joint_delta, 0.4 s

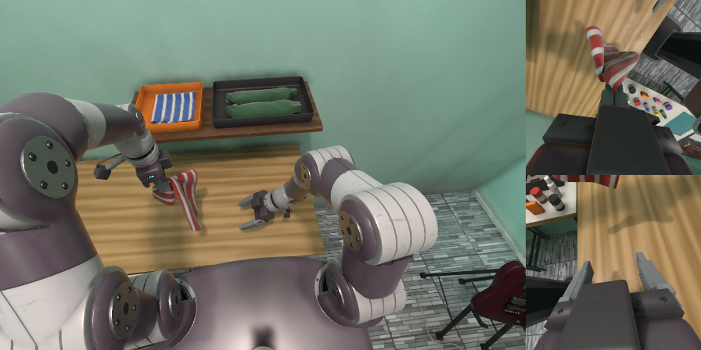R joints -9 20 86 59 87 50 -161, 358 30 880, 0 77 -64, 100 0 0, 80. L joints 7 -8 31 108 0 49 -79, 358 224 1119, -1 0 -100, -95 -30 1, 6. Torso joints 782. Base. Head -6 56. Camera 13 -7 1645, 56 -6 -83, -10 -99 0

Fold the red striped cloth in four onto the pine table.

R501498500502499500501500 L497514502491499495348496 B500500500 E501500
